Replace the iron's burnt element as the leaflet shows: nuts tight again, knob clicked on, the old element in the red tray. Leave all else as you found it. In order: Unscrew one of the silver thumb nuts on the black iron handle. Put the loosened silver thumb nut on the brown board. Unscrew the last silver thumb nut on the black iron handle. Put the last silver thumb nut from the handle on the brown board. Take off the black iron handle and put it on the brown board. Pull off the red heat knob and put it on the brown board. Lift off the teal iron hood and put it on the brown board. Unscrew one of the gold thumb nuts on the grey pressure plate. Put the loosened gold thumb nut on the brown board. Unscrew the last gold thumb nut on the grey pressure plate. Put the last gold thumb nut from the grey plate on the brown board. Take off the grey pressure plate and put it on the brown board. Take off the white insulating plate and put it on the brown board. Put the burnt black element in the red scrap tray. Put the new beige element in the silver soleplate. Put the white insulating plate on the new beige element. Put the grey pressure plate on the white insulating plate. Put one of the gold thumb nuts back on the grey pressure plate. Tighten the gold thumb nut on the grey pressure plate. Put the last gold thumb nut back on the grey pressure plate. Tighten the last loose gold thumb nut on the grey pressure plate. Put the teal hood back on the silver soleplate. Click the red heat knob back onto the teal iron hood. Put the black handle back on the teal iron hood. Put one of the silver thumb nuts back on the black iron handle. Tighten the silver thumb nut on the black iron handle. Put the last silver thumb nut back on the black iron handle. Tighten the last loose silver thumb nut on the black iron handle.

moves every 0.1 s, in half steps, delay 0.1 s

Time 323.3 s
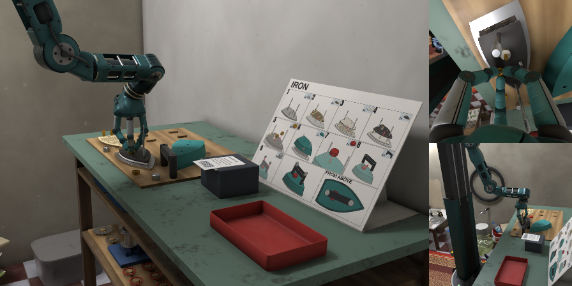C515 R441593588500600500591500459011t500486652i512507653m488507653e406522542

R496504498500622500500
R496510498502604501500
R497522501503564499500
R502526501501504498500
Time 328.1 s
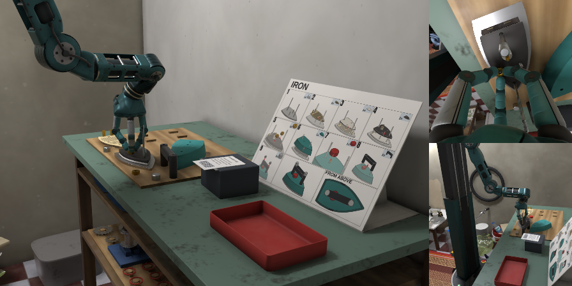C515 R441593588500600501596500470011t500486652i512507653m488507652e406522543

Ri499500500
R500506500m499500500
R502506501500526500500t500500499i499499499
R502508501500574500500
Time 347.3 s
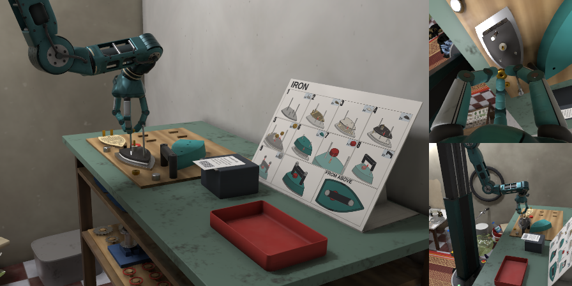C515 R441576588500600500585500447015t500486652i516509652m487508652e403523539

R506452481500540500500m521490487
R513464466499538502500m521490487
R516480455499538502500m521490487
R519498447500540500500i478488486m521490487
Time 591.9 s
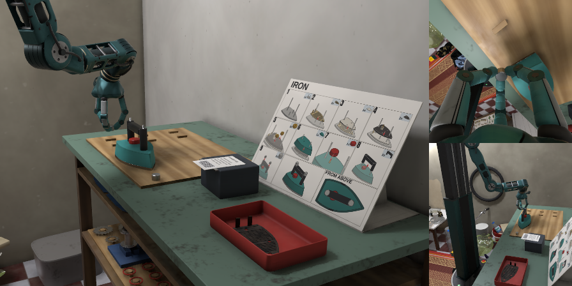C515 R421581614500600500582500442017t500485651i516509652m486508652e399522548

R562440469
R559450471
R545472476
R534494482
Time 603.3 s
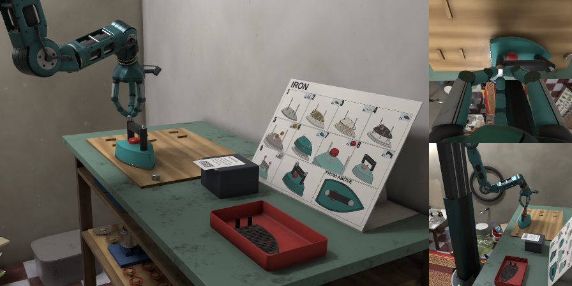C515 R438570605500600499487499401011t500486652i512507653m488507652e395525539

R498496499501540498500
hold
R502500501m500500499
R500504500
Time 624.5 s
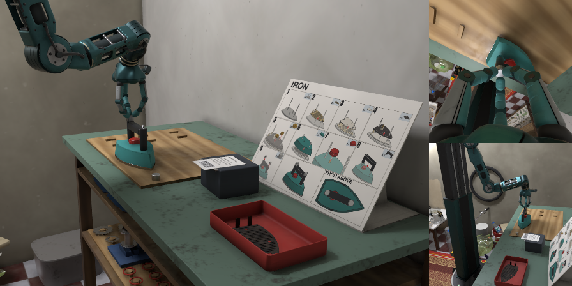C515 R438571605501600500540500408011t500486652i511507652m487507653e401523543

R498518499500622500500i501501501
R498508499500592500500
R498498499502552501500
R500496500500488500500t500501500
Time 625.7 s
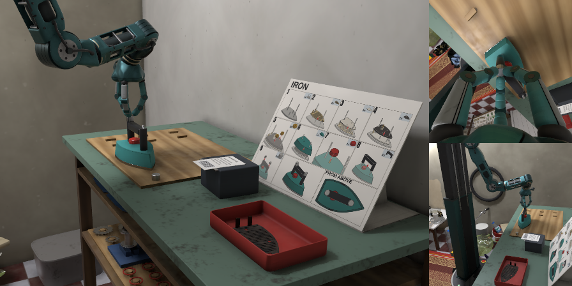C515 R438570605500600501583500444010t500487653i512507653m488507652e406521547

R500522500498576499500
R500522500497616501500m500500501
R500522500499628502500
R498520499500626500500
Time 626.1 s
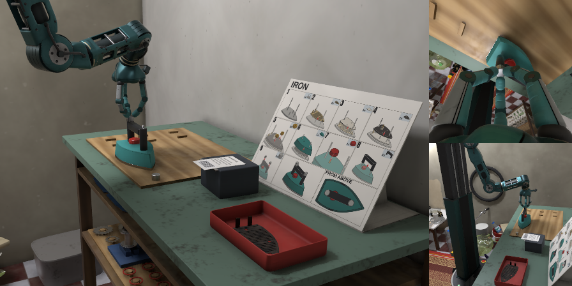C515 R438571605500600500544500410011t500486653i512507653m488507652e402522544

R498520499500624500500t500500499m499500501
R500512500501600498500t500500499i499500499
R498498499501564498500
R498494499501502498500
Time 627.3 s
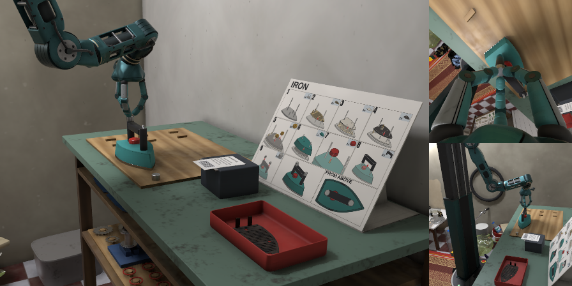C515 R438570605501600500582499443011t500486652i512507652m488507653e405521547

R498520499499564502500i500500501
R499518497497610501500m501499500
R499518497497626501500
R498518499500628500500m502499499
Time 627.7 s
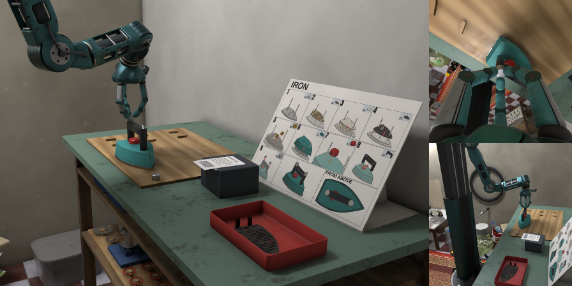C515 R438571605500600500548500412014t500485652i513508653m487508653e402522544

R498518499500626500500
R499510497501606498500t500501500m503498498
R498498499501570498500t500502500i496498499m504498499
R500492500501516498500t500503500i495497498
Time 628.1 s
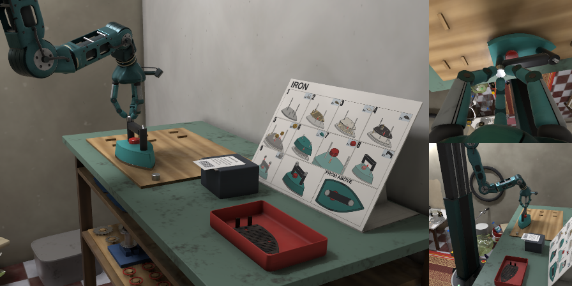C515 R438571605500600500472500404016t500484653i515509654m487508653e394525537

R502496501500450500500t500504499i495497498
R503502499500400500500t500501500i498499499m499500500
R502504501502380501500i501500500
R502504501502374501500t500499500
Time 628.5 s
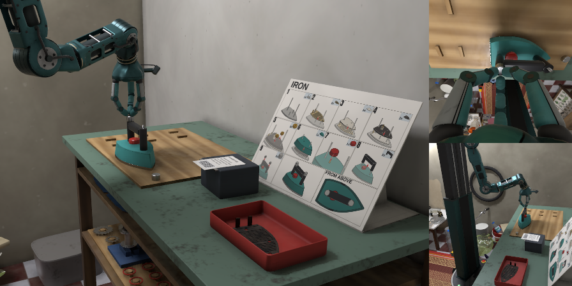C515 R438570605500600499512499401008t500487653i510506652m489506652e395525539

R501504503500374500500
R501510503500390500500
R499522502499426502500
R500528500499480502500
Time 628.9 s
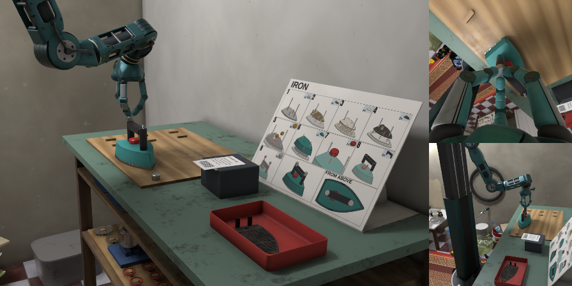C515 R438570605501600500581499441010t500486653i512507652m488507652e405521547

R501522498499550502500
R499520497500602500500m500500501
R498520499497626501500i501501501
R498520499499628502500
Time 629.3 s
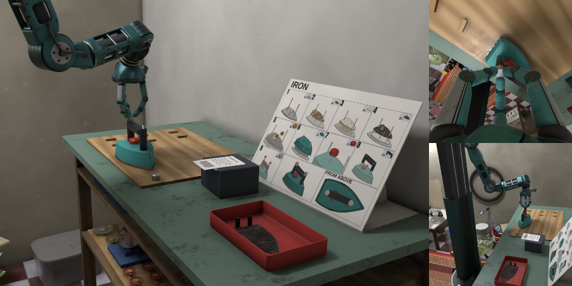C515 R438571605501600500552500414012t500485653i512507652m488507652e403522545

R499518497500626500500
R499512497501612498500t500502499m502499500
R498498499501578498500i498499500m503498500
R500490500501542498500i497498499
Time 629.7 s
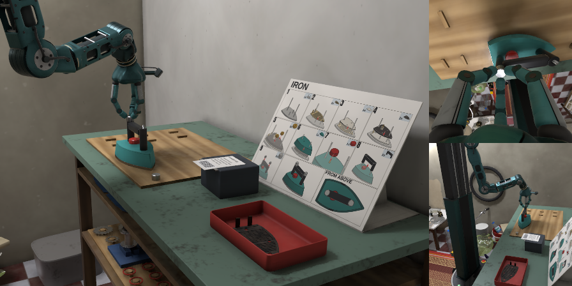C515 R438571605500600500474500403016t500484653i515509654m486508654e394525538

R502492501501518498500t500504499i496498499m503498499
Rt500501500i499499499m500500499
R500504500500502500500t500499500
hold
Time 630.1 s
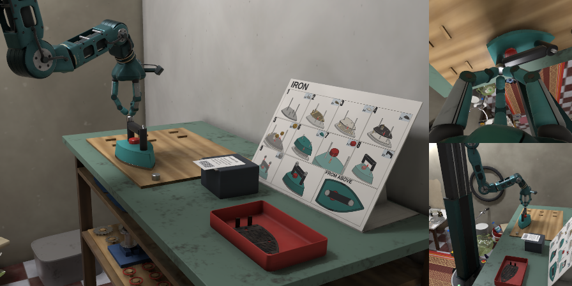C515 R438569605500600500462500407009t500487652i511507652m489506652e392525537

hold
R500498500500484500500t500496500i504502500m496502500
R500492500500472500500t500491500i509505500m492505500
R500494500502476501500t500490500i510506500m491505500
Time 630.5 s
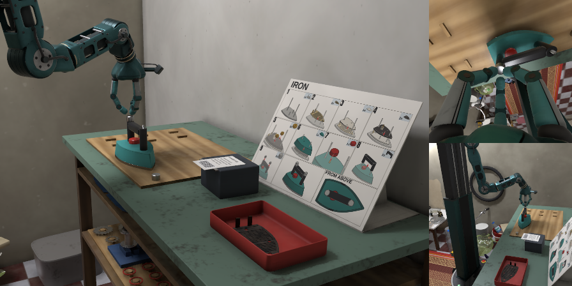C515 R438568605500600500469500405014t500484652i513508652m487508652e393525537

Rm493504500
hold
hold
hold
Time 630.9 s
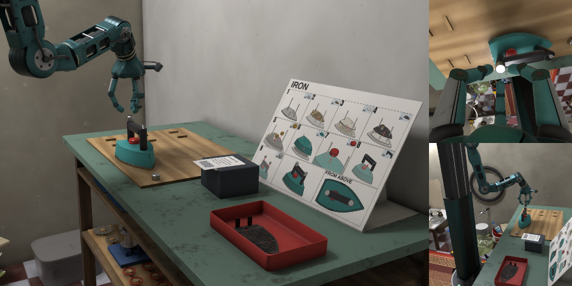C515 R438567605500600500476500403033t500475652i522513652m479512652e394525537

hold
R514498473498490499500
R527494444498480499500
R538500420500474500500
R542510409500470500500
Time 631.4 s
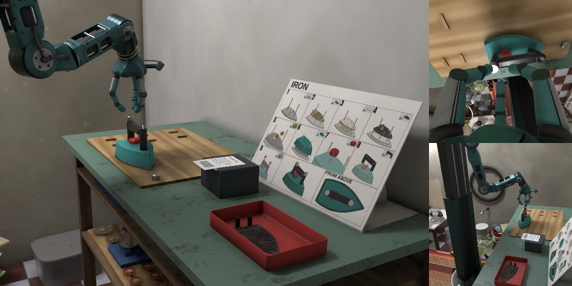C515 R440566600500600500482500402034t500475652i522513652m478512652e394525536

R545516404500468500500
R545518404500466500500
R544520406499466502500
R546520407497468501500
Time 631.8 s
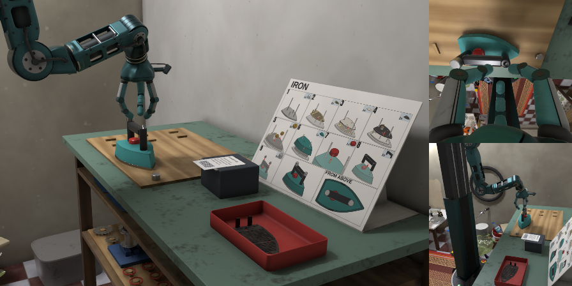C515 R449567580500600501505501400034t500475652i522513652m478512652e394526531

R546524407498468499500
R545532408498466499500
R538552419498466499500
R532572433498468499500
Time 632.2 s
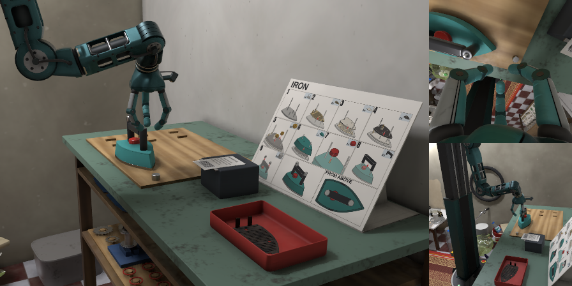C515 R458571561500600501528501404034t500475652i522513652m478512652e400525529

R521588457498470499500
R512590479498472499500
R503582493498476499500
R501568498498480499500
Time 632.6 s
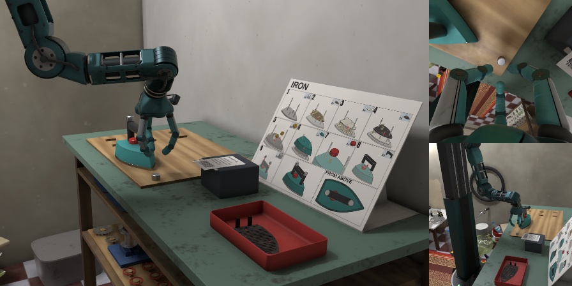C515 R463587551500600501548501412034t500475652i522513652m478512652e406524528

R502542501
R500518500500496500500
R500506500
hold
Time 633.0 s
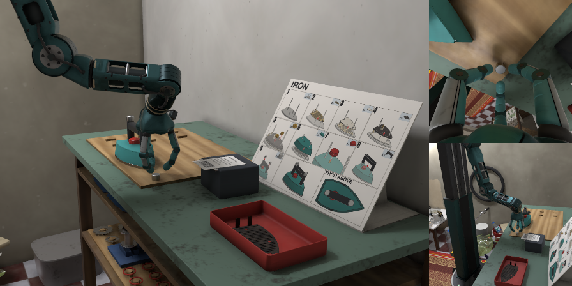C515 R463595551500600500556500417034t500475652i522513652m478512652e410523528

hold
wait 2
R500522500
R500538500
R501540498
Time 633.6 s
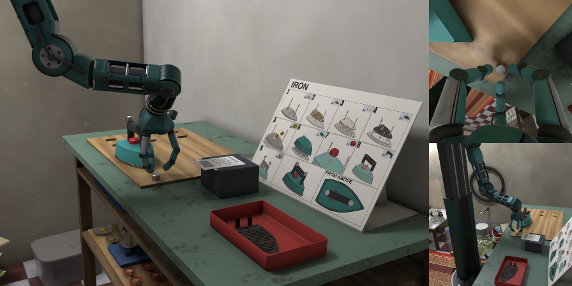C515 R463596551500600500556500417034t500475652i522513652m478512652e410522528

R501532498
R498520499
R500510500
hold
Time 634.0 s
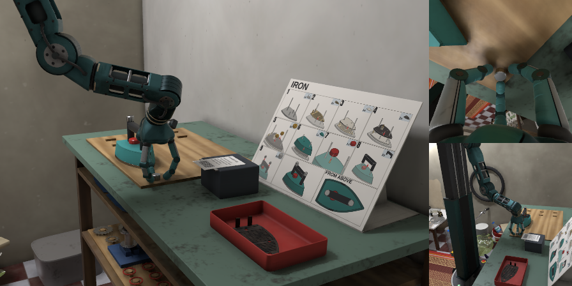C515 R463602551500600500556500417033t500475652i522513652m478512652e412522529

hold
Rt500504500i496498500m504498500
hold
Rt500504500m504498500
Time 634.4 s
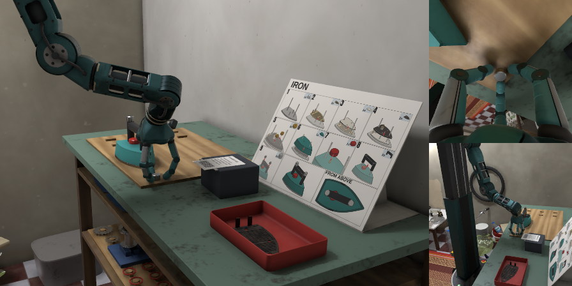C515 R463602551500600500556500417030t500477652i521512652m480512652e412522529

Rt500504500i496498500m504498500
Rt500504500i496498500m504498500
Rt500504500m504498500
Rt500499500i496498500m499500500
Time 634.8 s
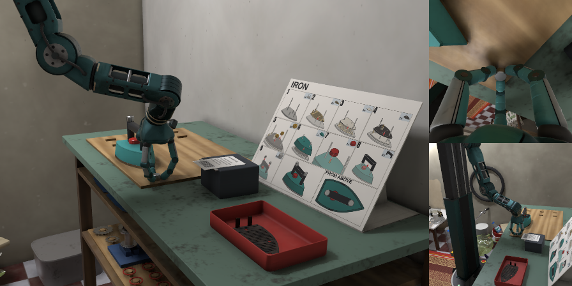C515 R463602551500600500556500417021t500482653i516509652m484509653e412522529

Rt500503499i497498499m504498499
R500508500t500509496i490494495m511493494
Rt500515493i484491490m518489489
Rt500512495i487492493m515491492
Rt500511495m514492493
hold
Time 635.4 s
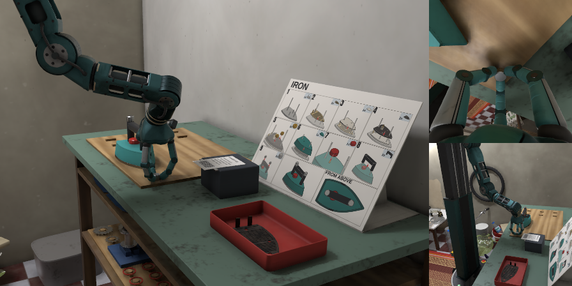C515 R463602551500600500556500417017t500483652i514508652m485509652e412522529

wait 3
R500504500
R500500500
R500490500
R500482500
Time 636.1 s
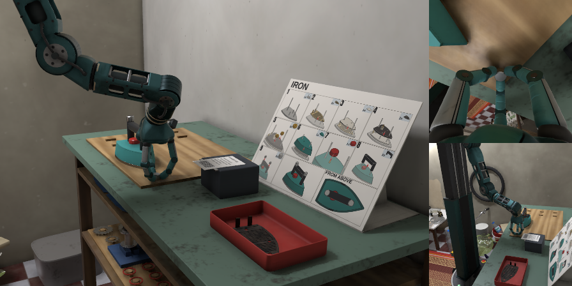C515 R463601551500600500556500417017t500483652i514508652m485509652e411522528

R500482500
hold
hold
hold
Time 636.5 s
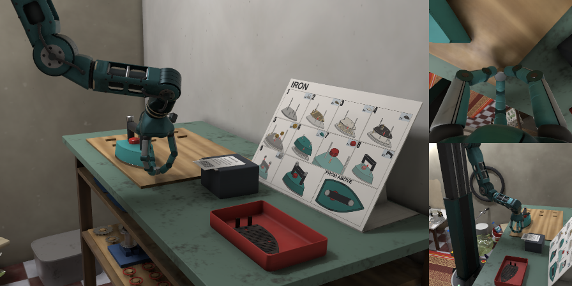C515 R463597551500600500556500417017t500483652i514508652m485509652e410522528

hold
R498474504
R496442509
R490422522
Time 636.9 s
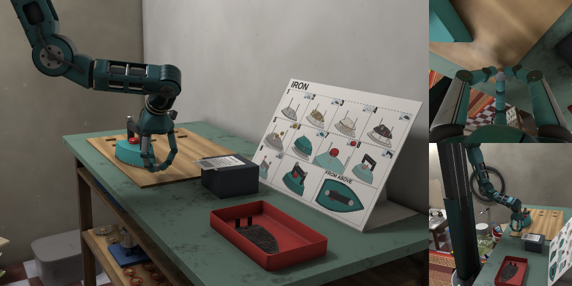C515 R463593551500600500556500417017t500483652i514508652m485509652e410523528

R485420535500502500500t500512494i486492492m516490491
R479426552t500514493i484491490m518489489
R475434566t500515492i482489489m519488488
R469446574m519488488
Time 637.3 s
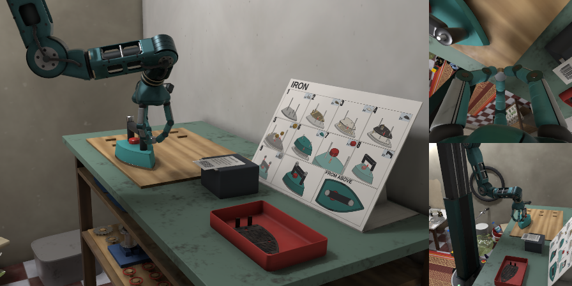C515 R460576559500600500555500417017t500483652i514508651m485509652e406524530

R468454578500502500500m519488488
R470464572t500512494i485491491m516490490
R474474563t500514493i483490490m518488489
R480492550t500513494i485491491m516489490
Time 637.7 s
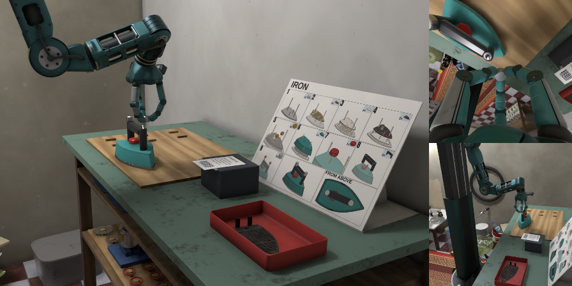C515 R454566574501600499555499416017t500483652i514508651m485509652e404524534

R486506536t500510495i488493493m513491492
R494510519m513491492
Rm513491492
R500506500m513491492
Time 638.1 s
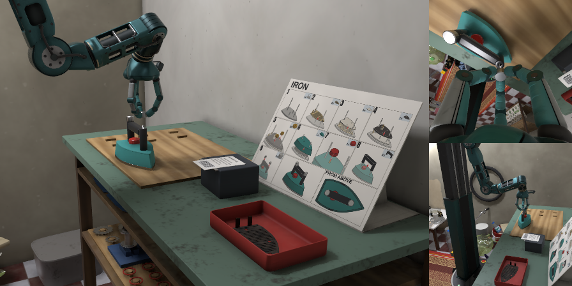C515 R451566581500600500555499416017t500483652i515508652m485509652e404524536

Rm513491492
Rm513491492
Rm513491493
hold
hold
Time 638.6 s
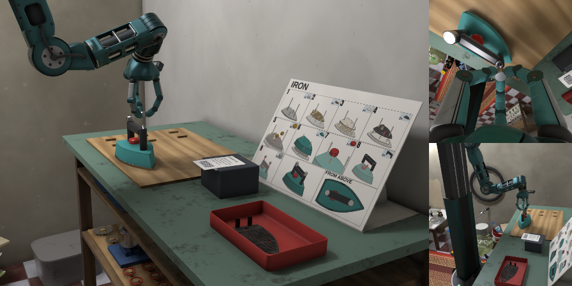C515 R451566581500600500555500416017t500483652i515508651m485509652e404524536

R500516500m513491492
R500524500m513491492
R500528500m513491492
R500528500m513491492
